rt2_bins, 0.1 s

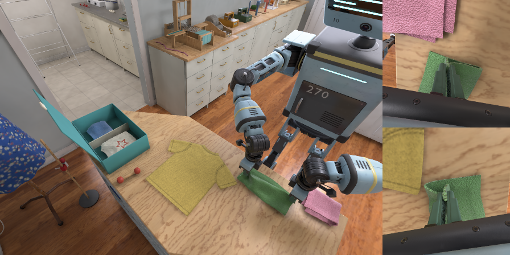R 528 -105 41, 0 0 -100, -100 -1 0, 6. L 501 107 44, 0 1 -100, 100 1 0, 5. Base. Camera 1064 49 818, -51 -50 -70, -70 72 0

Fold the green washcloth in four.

0 129 128 124 128 128 128 243 129 128 124 128 128 128 244 128 128 128
